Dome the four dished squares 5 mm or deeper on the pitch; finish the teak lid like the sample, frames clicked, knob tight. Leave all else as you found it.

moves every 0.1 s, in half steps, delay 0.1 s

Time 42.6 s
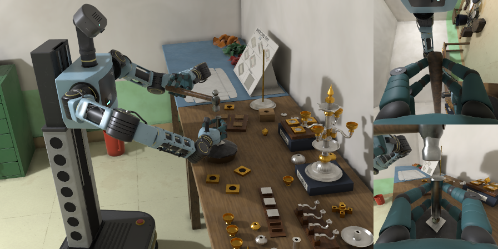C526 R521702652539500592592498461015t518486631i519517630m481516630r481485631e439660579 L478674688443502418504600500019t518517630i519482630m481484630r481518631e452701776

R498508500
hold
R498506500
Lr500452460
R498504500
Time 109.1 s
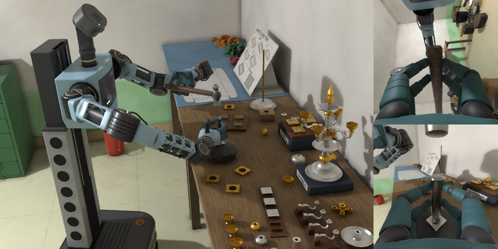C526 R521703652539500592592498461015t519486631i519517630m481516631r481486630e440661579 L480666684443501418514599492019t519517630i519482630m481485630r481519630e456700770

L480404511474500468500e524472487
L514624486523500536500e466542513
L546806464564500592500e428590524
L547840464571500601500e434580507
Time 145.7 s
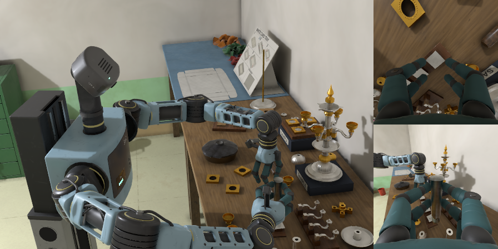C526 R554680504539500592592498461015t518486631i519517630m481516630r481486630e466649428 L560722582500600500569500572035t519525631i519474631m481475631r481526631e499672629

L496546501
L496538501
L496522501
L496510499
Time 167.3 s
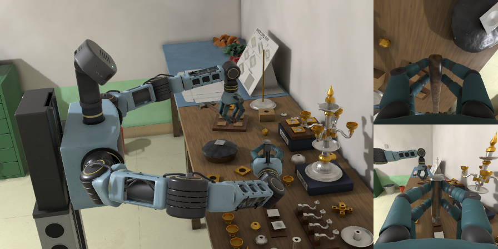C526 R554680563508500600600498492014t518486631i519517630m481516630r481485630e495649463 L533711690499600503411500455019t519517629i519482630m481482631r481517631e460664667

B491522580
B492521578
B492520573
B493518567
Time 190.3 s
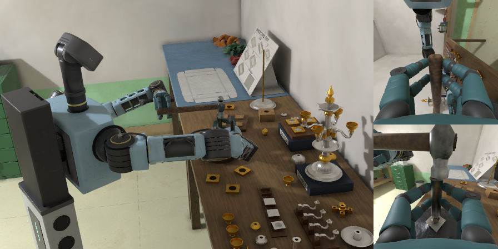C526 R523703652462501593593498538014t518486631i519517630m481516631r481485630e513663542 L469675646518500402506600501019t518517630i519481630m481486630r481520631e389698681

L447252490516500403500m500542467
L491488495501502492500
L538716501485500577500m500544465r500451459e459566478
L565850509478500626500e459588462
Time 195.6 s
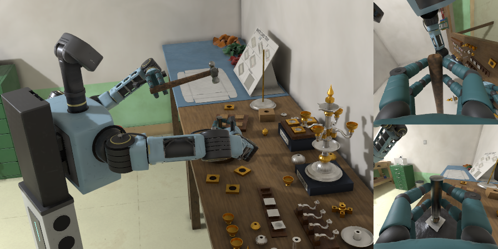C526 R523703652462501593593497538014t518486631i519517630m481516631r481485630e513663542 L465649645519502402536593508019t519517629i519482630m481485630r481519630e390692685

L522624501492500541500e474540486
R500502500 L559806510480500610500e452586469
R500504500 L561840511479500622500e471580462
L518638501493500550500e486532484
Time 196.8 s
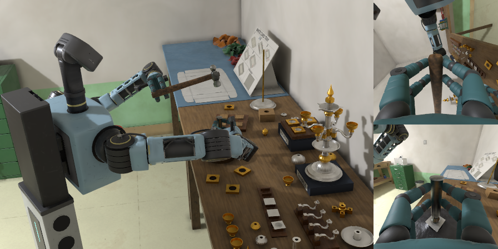C526 R523703652462501593593497538014t518486631i519517630m481516631r481485630e513663542 L469668646518502402515599504019t519517630i519482630m481484630r481519630e390693684

R499502496 L471382490508500457500e506476513
L441198488522498390500m500547463r500454460e536426533
R498500498 L433168486522500376500t500472485i500548461m500542466e562404531
L467368491510500447500e527464510
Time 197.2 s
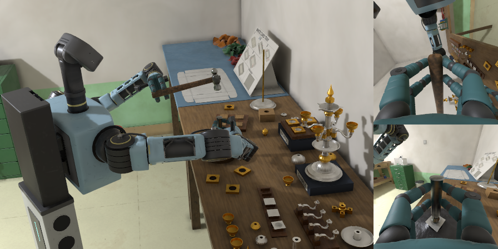C526 R523703652462501593593497538014t518486631i519517630m481516631r481485630e513663542 L466652645519502402533594508019t519517630i519482631m481486630r481520630e390693684

L514606500493500535500e477534489
L555800510481500606500i500546463m500545465r500451459e452584469
R500502500 L561838511479500622500e471580462
R498504498 L520638501493500550500e488532484
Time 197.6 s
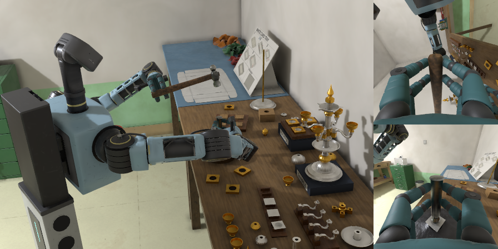C526 R523703652462501593593497538014t518486631i519517630m481516631r481485630e513663542 L469668646519502402515599505019t519517630i519482630m481484630r481519630e390693684

R499502496 L473382490508500457500e508476513
L441198488522500390500t501469484m500547463r500454460e536426531
L433168486522500376500t500472485i500547462m500542466r500450458e562404531
R498500498 L467366491510500445500e525466510
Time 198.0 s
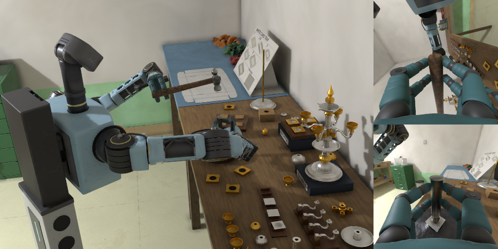C526 R523703652462501593593497538014t518486631i519517630m481516631r481485630e513663542 L466652645519502402532594508019t519517630i519482630m481486630r481521631e390693684

L514606500493500535500e475536488
L555798510481500606500e452584469
R500502500 L561838513479500622500e471580462
L520638501491500549500e486532484
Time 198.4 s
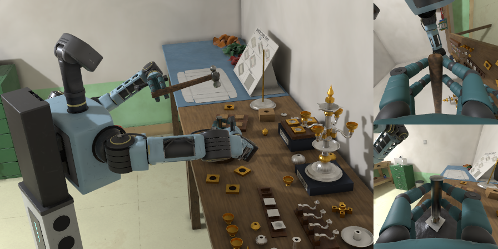C526 R523703652462501593593497538014t518486631i519517630m481516631r481485630e513663542 L469668646519502402514599505019t519517630i519482630m481484630r481519630e390693684

L473384490508500457500e506476513
L441198488522500390500t500469484i500545464m500547464r500454461e536424533
L433168486522500376500t499472485i500547462m500542467r500450459e562404531
R498500498 L467366491510500445500e525466510
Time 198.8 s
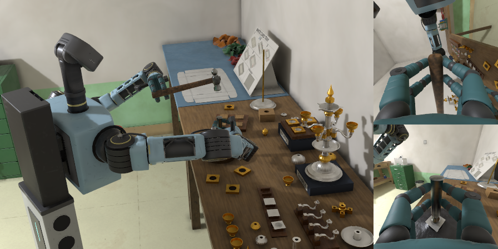C526 R523703652462501593593497538014t518486631i519517630m481516631r481485630e513663542 L467660646519502402522597506019t519517630i519482630m481486630r481521630e390693684

L514606500493500535500e476538486
L555798510481500606500t500470484i500546463m500545465r500451459e452584469
R500502500 L561838511479500622500e471580462
L520638501493500550500e486532484
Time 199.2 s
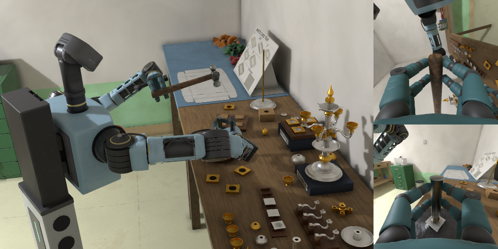C526 R523703652462501593593497538014t518486631i519517630m481516631r481485630e513663542 L469668646518502402514599505019t518517630i519482630m481484630r481519630e390693684

R499502496 L473384490508500457500e506476513
L441198488522500390500i500545464m500547463r500454460e536424533
R498500498 L433168486522500376500t500472485i500547462m500542466r500450458e562404531
L467366491510500445500e525466510
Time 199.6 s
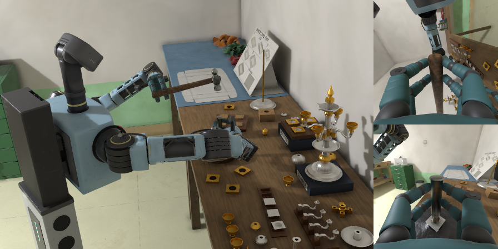C526 R523703652462501593593497538014t518486631i519517630m481516631r481485630e513663542 L466652645519503402532594509019t519517630i519482630m481486630r481520631e390693684

L514606500493500535500e475536488
L555800510481498606500m500545464e452586469
R500502500 L561838511479500622500e471580462
R498504498 L520638501491500549500e486532484
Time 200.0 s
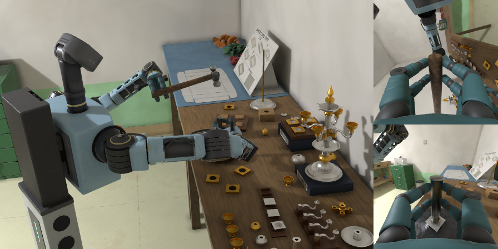C526 R523703652462501593593497538014t518486631i519517630m481516631r481485630e513663542 L469668646519503402514599505019t519517630i519482630m481484630r481518630e390693684

R499502496 L473382492508500457500e506474513
L441198488520500390500t501469484i500545464r500454461e536426531
L433168486522502376500t500471485i500547462m500542467r500450459e562404531
L467366491510502445500e527466510
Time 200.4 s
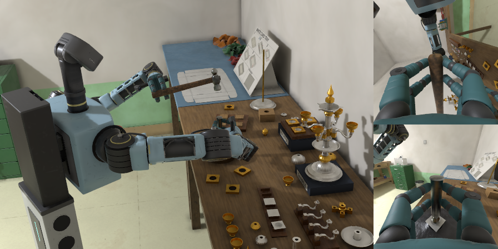C526 R523703652462501593593497538014t518486631i519517630m481516631r481485630e513663542 L466652645519502402532594508019t519517630i519482630m481486630r481520630e390693684

L514606500493500535500e475538488
L557800510481498606500t500470484i500546463m500544465r500451459e452586469
L563838511479498622500e469580461
L520638501493500550500e486530484
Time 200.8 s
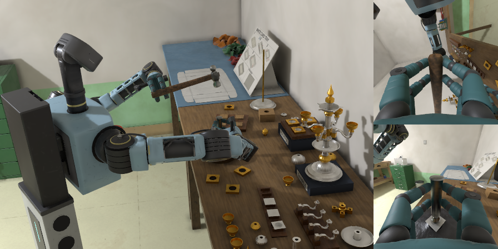C526 R523703652462501593593497538014t518486631i519517630m481516631r481485630e513663542 L469668646519502402514599505019t519517630i519482630m481484630r481519630e390693684

L475414490508500469500e501482510
L471382492510500459500i500545464m500547464r500454461e500476516
R498500498 L490476497503500490500i500547462m500543466r500450459e499494504
L508552501498500516500e499512494
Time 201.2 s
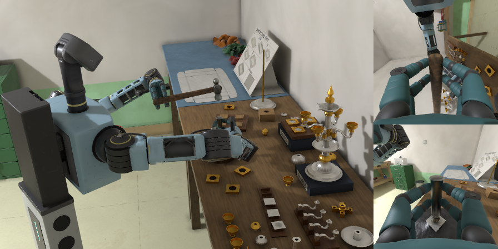C526 R523703652462501593593497538014t518486631i519517630m481516631r481486630e513663542 L467667645519503402513599506019t519517630i519482630m481484630r481519630e388695683

L510546501e501510492
R498502498 Le503504496
L499502496501500496500
R498500498
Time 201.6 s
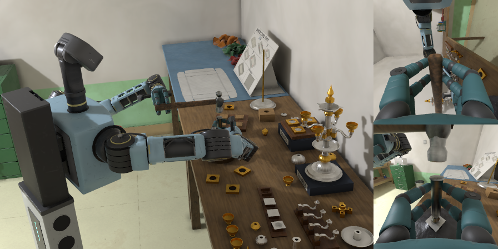C526 R523703652462501593593497538014t518486631i519517630m481516631r481485630e513663542 L469675646518503402504600504019t519517630i519482630m481484630r481519630e388696682

hold
L498498500
hold
L494486499499500492500
L484430498502502470500
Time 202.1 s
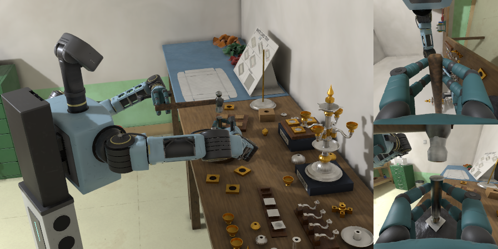C526 R523703652462501593593497538014t518486631i519517630m481516631r481485630e513663542 L469675646518503402504600504019t519517630i519482630m481484630r481519630e388697682

L470358496506502444500e518468515
L456270494513502409500e543438522
L451244491515500397500e560424521
L479404495504500458500e523476505
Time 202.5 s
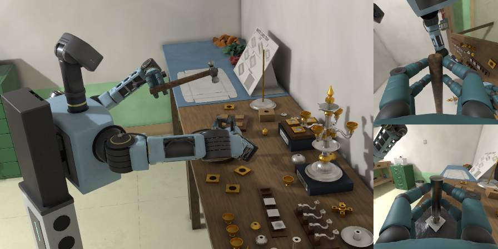C526 R523703652462501593593497538014t518486631i519517630m481516631r481485630e513663542 L465649645518502402536593508019t519517630i519482630m481485630r481519630e390692685

L520624499492500541500e474542486
R500502498 L558806506480500610500e450586467
L560840506479500622500e471580462
L518638499493500550500e486532484
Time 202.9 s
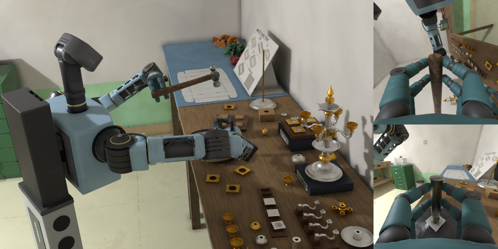C526 R523703652462501593593497538014t518486631i519517630m481516631r481485630e513663542 L468668646518501402515599503019t519517630i519482630m481484630r481519630e390693684

L471384492510500457500e506476513
L443200492522498390500i500546463m500547463r500454460e538426534
R498502498 L435170491522500376500m500542466r500450458e562406531
L469366494510500445500e527464512
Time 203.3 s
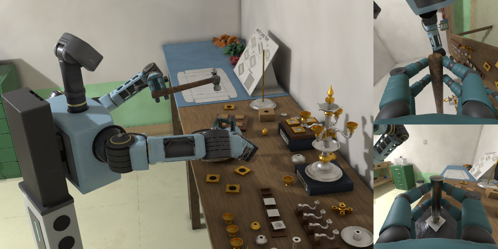C526 R523703652462501593593497538014t518486631i519517630m481516631r481485630e513663542 L465653646519501402532594508019t519517630i519482630m481486630r481520631e390693684

L514606498493502535500e475536488
L556800506481500606500m500545465e452586467
L560838506479500622500e469582459
L518636499493500550500e484532484
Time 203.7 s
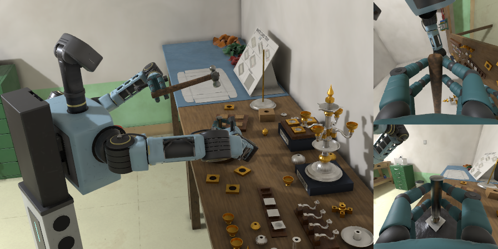C526 R523703652462501593593497538014t518486631i519517630m481516631r481485630e513663542 L468668646518501402515599504019t519517630i519482630m481484630r481518630e390693684

L473384492508500457500e506474515
L443200492522498390500m500547463r500454461e536426533
L435168491522500376500t499472485i500548461m500543466r500450459e562406531
L467366493510500447500e527464510
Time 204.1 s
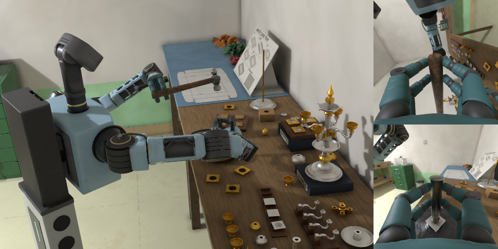C526 R523703652462501593593497538014t518486631i519517630m481516631r481485630e513663542 L465653646519502402532594508019t519517630i519482631m481486630r481520630e390693684

R500500498 L514606498493502535500e475534488
L556800506481500606500t500470484i500546462m500545464e452586467
R500502500 L561838509479500622500e469582459
L518636499491500549500e486532484
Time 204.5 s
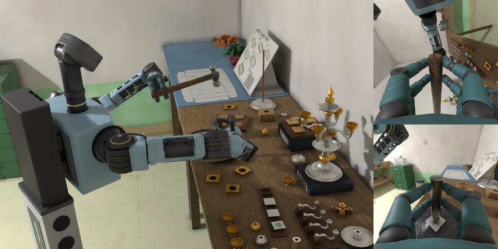C526 R523703652462501593593497538014t518486631i519517630m481516631r481485630e513663543 L468668646518501402514599504019t518517630i519482630m481484630r481518630e390693684

R499502496 L473382492508500457500e506474515
L441200490522498390500i500545463m500547463r500454461e536426533
R498500498 L435170491522500376500t500472485i500547462m500542467r500450459e562406531
L469366494510500445500e525466510
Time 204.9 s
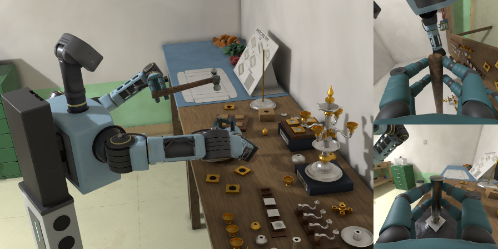C526 R523703652462501593593497538014t518486631i519517630m481516631r481485630e513663542 L465653645519502402532594508019t519517630i519482630m481486630r481520630e390693684

L514606498493500535500e475536488
L556798506481500606500t500470484i500546463m500545464e452584469
R500502500 L559838508479500622500e469580459
L518636501491500549500e486530484
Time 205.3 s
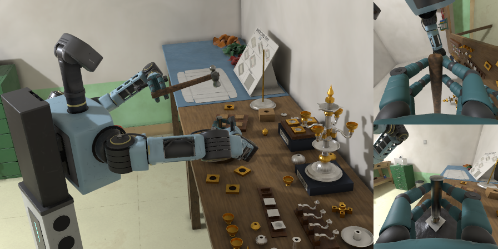C526 R523703652462501593593497538014t518486631i519517630m481516631r481485630e513663542 L468668646518501402514599504019t518517630i519482630m481484630r481518630e390693684

R499502496 L471384492508500457500m500544466e506474513
L441200490522498390500m500547464r500454461e536426533
L435168491522500376500i500547462m500542467r500450459e564406531
L469366494510500445500e529466510
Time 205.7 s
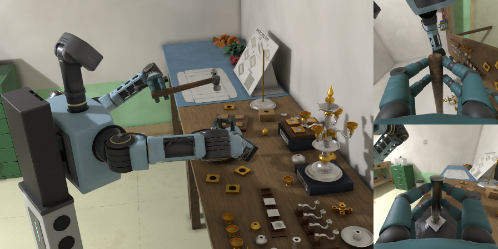C526 R523703652462501593593497538014t518486631i519517630m481516631r481485630e513663542 L465653645519502402532595508019t519517630i519482630m481486630r481520630e390693684

L516606498493502535500e477536489
L556800506481500606500m500545465e452584469
L562838507479500622500e469580461
L518636501493500550500e484532484
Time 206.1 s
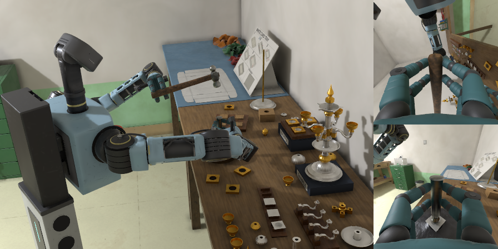C526 R523703652462501593593497538014t518486631i519517630m481516631r481485630e513663542 L468668646518501402514599504019t518517630i519482630m481484630r481518630e390693684

L471382492508500457500e506476513
L441198490522498390500i500545463m500547463r500454461e536426533
R498500498 L435168491522500376500t500472485i500547462m500543466r500450459e562406531
L469366494510500445500e527464510
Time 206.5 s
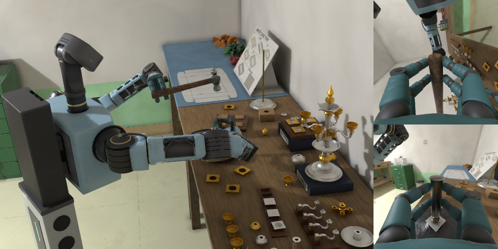C526 R523703652462501593593497538014t518486631i519517630m481516631r481485630e513663542 L465653645519502402532595508019t519517630i519482630m481486630r481520630e390693684

L514606498493502535500e475534488
R500502498 L556800506481500606500e452586467
L560838506479500622500e469582459
R498504498 L520638501491500549500e486532484
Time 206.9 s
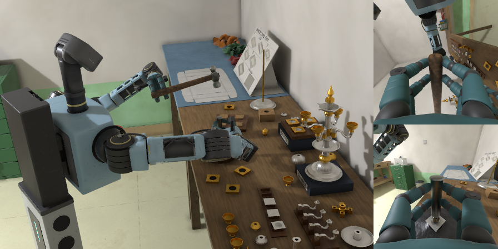C526 R523703652462501593593497538014t518486631i519517630m481516631r481485630e513663542 L468668646518502402514599504019t519517630i519482630m481484630r481519630e390693684

R499502496 L473382492508500457500e506474515
L443198490520498390500t501469484i500545464m500547463r500454461e536426533
L435168491522500376500i500547462m500542466r500450459e562406531
R498500498 L467366493510500445500e525466510
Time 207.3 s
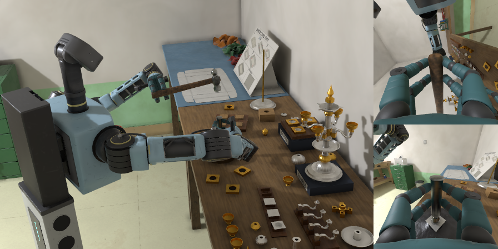C526 R523703652462501593593497538014t518486631i519517630m481516631r481485630e513663542 L467660646518501402522597506019t519517630i519482630m481486630r481520631e390693684

L514606498493500535500e475536488
R500502500 L556800506481500606500i500546463m500545464e452586467
L561838509479500622500e471580460
L518638501493500550500e486530484
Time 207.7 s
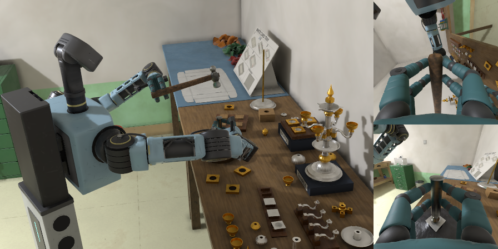C526 R523703652462501593593497538014t518486631i519517630m481516631r481485630e513663542 L468668646518501402514599504019t519517630i519482630m481484630r481519630e390693684

L477414493506500469500m500543466e500480512
L473384492510500459500i500545464m500547463r500454461e500476516
L492480497503500492500t500471484i500547462m500543466r500450459e499494504
L506554499497500518500e499514492
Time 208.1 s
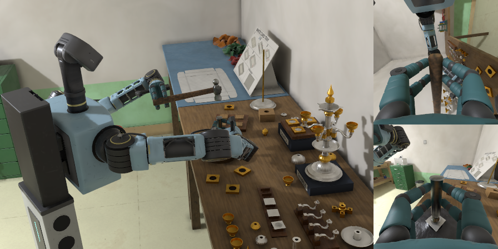C526 R523703652462501593593497538014t518486631i519517630m481516631r481485630e513663542 L467668645518502402513599505019t519517630i519482630m481484630r481518630e388695683

L508548501e501510494
Le503504496
L498502498501500496500
hold
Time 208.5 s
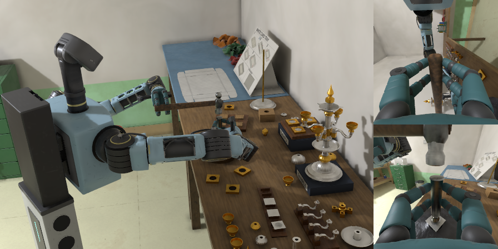C526 R523703652462501593593497538014t518486631i519517630m481516631r481485630e513663542 L469675646518502402503600503019t519517630i519482630m481484630r481519630e388697682

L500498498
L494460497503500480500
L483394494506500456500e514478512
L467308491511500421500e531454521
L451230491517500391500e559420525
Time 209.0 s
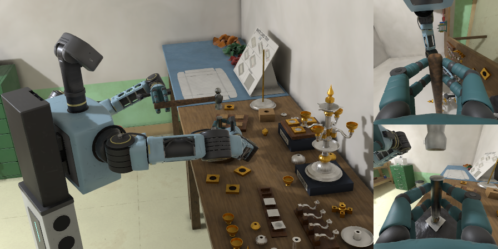C526 R523703652462501593593497538014t518486631i519517630m481516631r481485630e513663542 L468670645518502402511599504019t519517630i519482630m481485630r481519630e388696683

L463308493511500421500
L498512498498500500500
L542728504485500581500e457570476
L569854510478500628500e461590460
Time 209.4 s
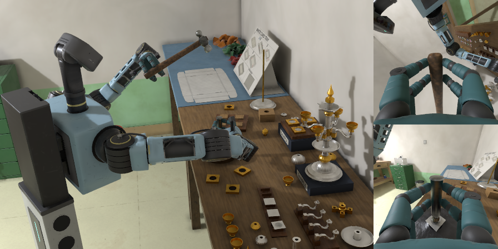C526 R523703652462501593593497538014t518486631i519517630m481516631r481485630e513663543 L463640644519501402549586511019t519517630i519482630m481485630r481519631e394687686

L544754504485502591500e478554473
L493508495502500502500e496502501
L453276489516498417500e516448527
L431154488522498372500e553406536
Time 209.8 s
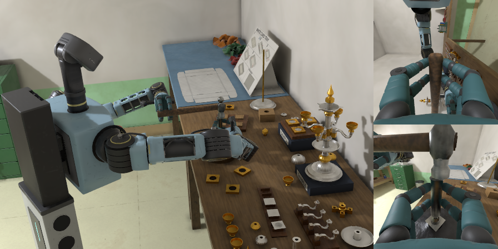C526 R523703652462501593593498538014t518486631i519517630m481516631r481485630e513663542 L471680646517500402502600501019t519517630i519482630m481484630r481518630e389698681

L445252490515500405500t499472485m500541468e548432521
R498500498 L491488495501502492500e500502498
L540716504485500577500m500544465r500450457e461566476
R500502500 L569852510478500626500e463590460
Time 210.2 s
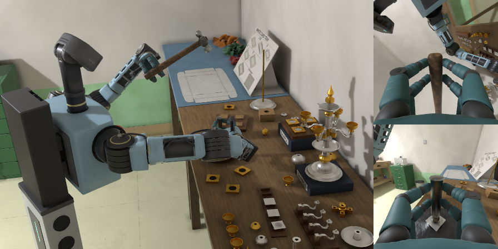C526 R523703652462501593593497538014t518486631i519517630m481516631r481486630e513663543 L463640644518501402549587510019t519517630i519482630m481484630r481519630e394687686

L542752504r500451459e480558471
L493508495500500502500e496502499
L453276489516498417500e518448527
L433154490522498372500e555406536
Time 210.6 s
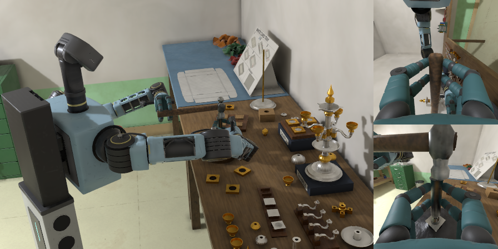C526 R523703652462501593593498538014t518486631i519517630m481516631r481485630e513663542 L470680645518500402501600500019t518517630i519482630m481484630r481518630e389698681

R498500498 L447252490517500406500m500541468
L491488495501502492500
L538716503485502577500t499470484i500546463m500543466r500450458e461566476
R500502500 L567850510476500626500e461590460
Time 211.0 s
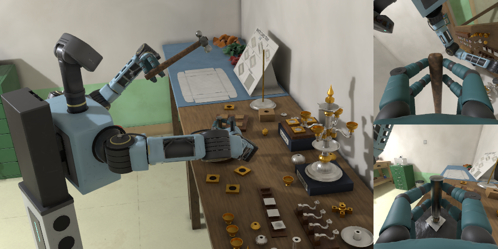C526 R523703652462501593593497538014t518486631i519517630m481516631r481486630e513663543 L463641644519502402548587511019t519517630i519482630m481485630r481519630e394687686

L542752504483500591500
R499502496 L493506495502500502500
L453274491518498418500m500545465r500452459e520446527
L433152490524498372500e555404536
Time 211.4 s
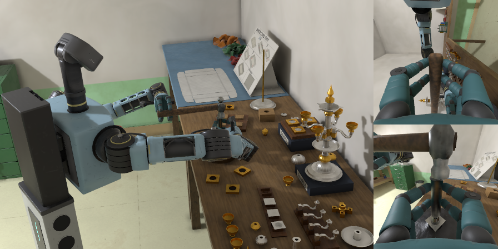C526 R523703652462501593593498538014t518486631i519517630m481516631r481485630e513663542 L470680645518500402501600500019t518517630i519482630m481483630r481518630e389698681

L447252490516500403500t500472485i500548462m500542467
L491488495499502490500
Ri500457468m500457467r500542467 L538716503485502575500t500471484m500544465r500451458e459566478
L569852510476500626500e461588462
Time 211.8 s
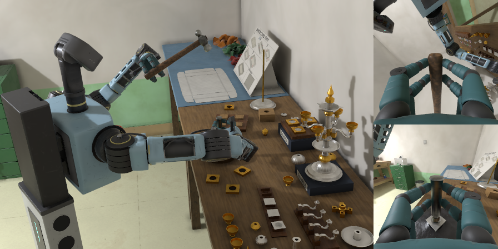C526 R523703652462501593593497538014t518486631i519517630m481516631r481486630e513663542 L463640644518501402548587510019t518517630i519482630m481484630r481518630e394688685

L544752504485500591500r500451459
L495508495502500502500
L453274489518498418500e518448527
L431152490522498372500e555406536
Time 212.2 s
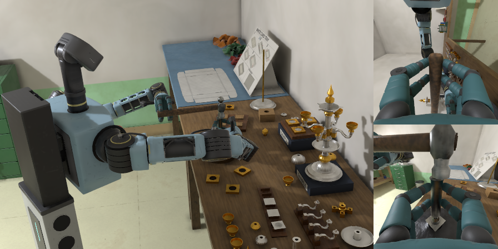C526 R523703652462501593593497538014t518486631i519517630m481516630r481485630e513663542 L471680646518500402501600500019t518517630i519482630m481484630r481518630e389698681

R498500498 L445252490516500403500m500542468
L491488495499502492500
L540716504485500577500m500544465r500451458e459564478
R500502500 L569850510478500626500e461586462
